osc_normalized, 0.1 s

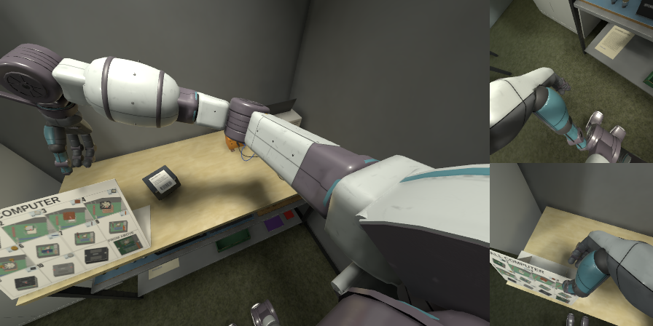R 665 229 1136, -41 40 -82, 86 -13 -49, 44, tips 22 26 153, 30 90 155, 6 91 154. L 138 238 651, -18 -44 -88, -40 -79 47, 119, tips 21 14 152, 30 -130 154, 6 -130 154. Base. Head -31 49. Camera 149 -40 1496, 56 -33 -76, -51 -86 0

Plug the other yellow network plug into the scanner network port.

[0.000, 0.000, 0.000, 0.000, 0.000, 0.000, 0.25, 0.000, 0.000, 0.000, 0.000, 0.000, 0.000, 0.000, 0.000, 0.000, 0.000, 0.000, 0.000, 0.000, 0.000, 0.000, -1.00, 0.000, 0.000, 0.000, 0.000, 0.000, 0.000, 0.000, 0.000, 0.000, 0.005, 0.021, 0.000, 0.000, 0.000]
